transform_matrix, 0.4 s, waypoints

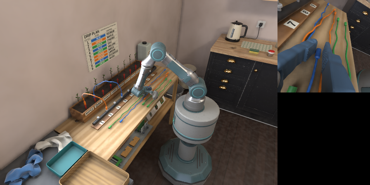R 420 -162 32, -25 -86 -44, -97 22 12, 18. Base. Camera 170 1177 1001, 21 -78 -60, -97 -25 -1
matrix: 0.007 -0.969 -0.248 0.420 -0.457 0.217 -0.863 -0.162 0.890 0.119 -0.441 0.032; gripper: 0.018
base: 0.000 0.000 0.000

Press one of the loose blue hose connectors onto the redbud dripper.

matrix: 0.007 -0.970 -0.242 0.419 -0.454 0.212 -0.865 -0.162 0.891 0.116 -0.439 0.018
